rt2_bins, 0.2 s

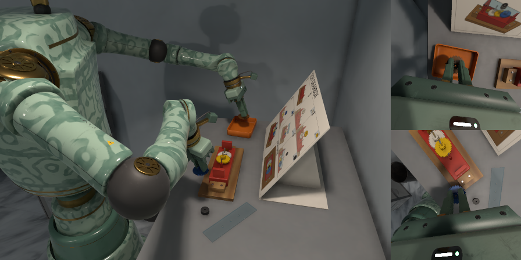R 419 -113 111, 25 23 -94, 67 -74 -1, 13. L 647 239 81, 32 -17 -93, -51 -86 -1, 12. Base. Camera 350 -767 623, 8 86 -51, 99 -12 -6

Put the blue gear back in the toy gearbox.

0 152 149 132 128 129 125 255 128 128 128 128 128 128 255 128 128 128
